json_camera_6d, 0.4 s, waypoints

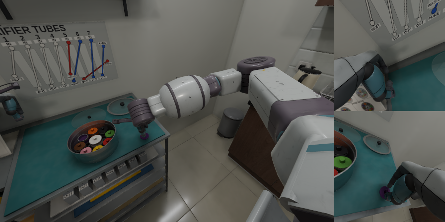R -122 110 692, 0 79 62, -7 -62 78, 7, tips 21 39 153, 24 78 155, 8 54 93. L -722 27 642, 0 78 62, 69 45 -57, 15, tips 24 -33 133, 26 -83 135, 8 -54 93. Base. Camera 1418, 0 -78 -62
{"right": {"position": [-0.122, 0.110, 0.692], "rotation": [-0.997, 0.043, -0.056, -0.071, -0.616, 0.785], "gripper": 0.007, "thumb": [0.021, 0.039, 0.153], "index": [0.024, 0.078, 0.155], "middle": [0.008, 0.054, 0.093]}, "left": {"position": [-0.722, 0.027, 0.642], "rotation": [0.721, -0.434, 0.540, 0.693, 0.446, -0.566], "gripper": 0.015, "thumb": [0.024, -0.033, 0.133], "index": [0.026, -0.083, 0.135], "middle": [0.008, -0.054, 0.093]}, "base": [0.000, 0.000, 0.000]}

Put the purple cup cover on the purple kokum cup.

{"right": {"position": [-0.124, 0.121, 0.701], "rotation": [-0.997, 0.042, -0.058, -0.072, -0.616, 0.785], "gripper": 0.007, "thumb": [0.021, 0.038, 0.153], "index": [0.024, 0.077, 0.155], "middle": [0.008, 0.054, 0.093]}, "left": {"position": [-0.723, 0.028, 0.643], "rotation": [0.721, -0.434, 0.540, 0.693, 0.446, -0.566], "gripper": 0.016, "thumb": [0.024, -0.033, 0.133], "index": [0.025, -0.082, 0.135], "middle": [0.008, -0.054, 0.093]}, "base": [0.000, 0.001, 0.000]}
